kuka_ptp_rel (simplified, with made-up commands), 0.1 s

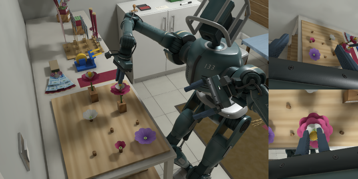R joints 125 63 -107 123 -84 86 61, 415 -255 223, 30 -1 -95, -5 -100 0, 18. L joints 56 68 -2 137 92 -81 -133, 378 220 386, 74 -49 -45, -41 -87 27, 110. Torso joints 332. Base. Camera 932 735 1021, -41 -68 -61, -84 55 -4

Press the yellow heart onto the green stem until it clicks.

R: PTP_REL {A1 -0.54, A2 0.12, A3 -0.26, A4 0.36, A5 -0.66, A6 -0.49, A7 0.28}
R: GRIP(0.5)
L: PTP_REL {A1 -0.06, A2 0.02, A3 0.05, A4 0.00, A5 0.01, A6 0.02, A7 -0.02}
